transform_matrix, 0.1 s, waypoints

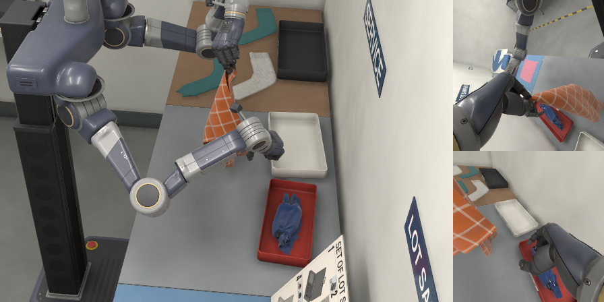R 550 -103 1023, -27 31 -91, 77 64 0, 24, tips 15 20 124, 15 74 126, 6 44 74, -10 40 66, -21 39 60. L 453 14 1229, 29 -15 -95, 52 85 3, 0, tips 13 -38 125, 17 -50 125, 6 -45 62, -10 -43 56, -22 -42 51. Base. Camera 508 -1517 2175, -3 78 -63, 100 7 4
right matrix: -0.587 0.765 -0.265 0.550 0.699 0.644 0.311 -0.103 0.409 -0.003 -0.913 1.023; gripper: 0.024; thumb: 0.015 0.020 0.124; index: 0.015 0.074 0.126; middle: 0.006 0.044 0.074; ring: -0.010 0.040 0.066; little: -0.021 0.039 0.060
left matrix: -0.801 0.524 0.289 0.453 0.504 0.851 -0.148 0.014 -0.324 0.027 -0.946 1.229; gripper: 0.000; thumb: 0.013 -0.038 0.125; index: 0.017 -0.050 0.125; middle: 0.006 -0.045 0.062; ring: -0.010 -0.043 0.056; little: -0.022 -0.042 0.051
base: 0.000 0.000 0.000

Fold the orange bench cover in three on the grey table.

right matrix: -0.598 0.759 -0.258 0.550 0.695 0.651 0.305 -0.105 0.400 0.003 -0.917 1.023; index: 0.015 0.074 0.125; middle: 0.007 0.044 0.074
left matrix: -0.804 0.521 0.288 0.453 0.499 0.854 -0.149 0.015 -0.324 0.024 -0.946 1.229; thumb: 0.016 -0.051 0.121; index: 0.019 -0.040 0.122; middle: 0.007 -0.044 0.063; ring: -0.011 -0.044 0.055; little: -0.021 -0.041 0.051
base: 0.000 0.000 -0.001
